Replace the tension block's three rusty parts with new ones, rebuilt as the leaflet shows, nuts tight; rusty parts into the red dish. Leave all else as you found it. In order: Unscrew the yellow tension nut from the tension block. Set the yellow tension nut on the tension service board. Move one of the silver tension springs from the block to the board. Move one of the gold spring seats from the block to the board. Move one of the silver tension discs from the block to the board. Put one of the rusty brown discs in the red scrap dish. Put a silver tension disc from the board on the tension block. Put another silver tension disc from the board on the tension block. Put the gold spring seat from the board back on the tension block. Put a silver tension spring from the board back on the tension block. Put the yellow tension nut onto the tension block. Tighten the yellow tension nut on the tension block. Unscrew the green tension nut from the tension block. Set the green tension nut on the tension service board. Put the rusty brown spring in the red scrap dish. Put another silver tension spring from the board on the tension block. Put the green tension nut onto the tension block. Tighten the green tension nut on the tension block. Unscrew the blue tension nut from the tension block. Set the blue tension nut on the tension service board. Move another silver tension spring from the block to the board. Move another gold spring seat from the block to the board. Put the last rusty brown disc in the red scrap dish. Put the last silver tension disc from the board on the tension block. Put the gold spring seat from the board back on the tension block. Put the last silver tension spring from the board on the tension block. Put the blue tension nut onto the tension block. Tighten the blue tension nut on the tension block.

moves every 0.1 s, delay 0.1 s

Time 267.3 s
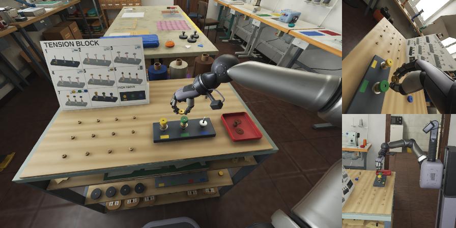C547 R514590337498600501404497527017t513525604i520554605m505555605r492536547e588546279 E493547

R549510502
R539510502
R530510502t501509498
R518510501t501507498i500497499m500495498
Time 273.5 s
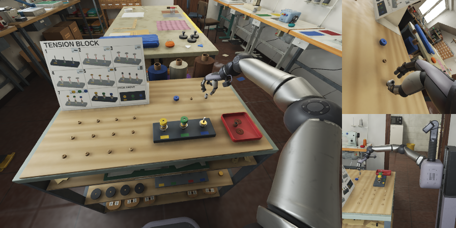C547 R544606389498600500429498570027t513519604i520559605m505559605r492534555e572557300 E493547

R501505505
R500502501
hold
hold
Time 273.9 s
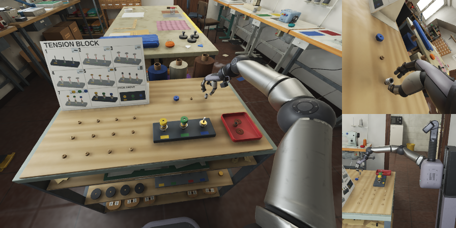C547 R545608390499600501430498572027t513519604i520559605m505559605r492534555e571558301 E493547

hold
R499499499
hold
R499502499
R499507499
R499511499
R499512499
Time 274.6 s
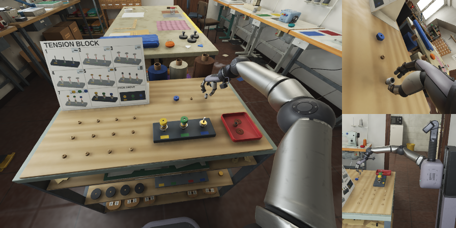C547 R545610390499600501430498572027t513519604i520559605m505559605r492534555e571559301 E493547

R499510499
R499506499
R499503499
R500501499
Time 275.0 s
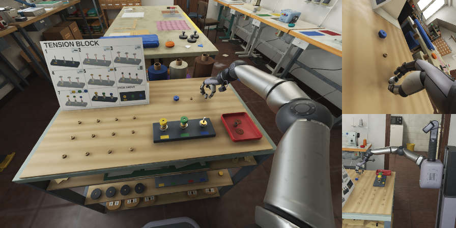C547 R544613390499600501430498572027t513519604i520559605m505559605r492534555e572560302 E493547

hold
Rt500504500i500496500m500496500
Rt500505500m500495500
Ri500495500m500495500
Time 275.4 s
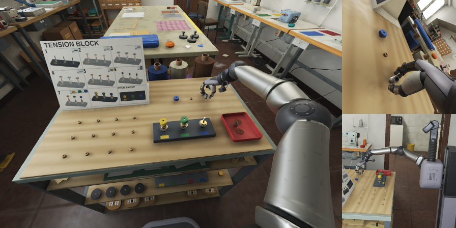C547 R545613390499600501430498572022t513522604i520556605m505556605r492534555e572560302 E493547

Rt500504500i500495500m500495500
Rt500504500i500495500m500495500
Rt500504500
Rt499500500i500499500m500499500
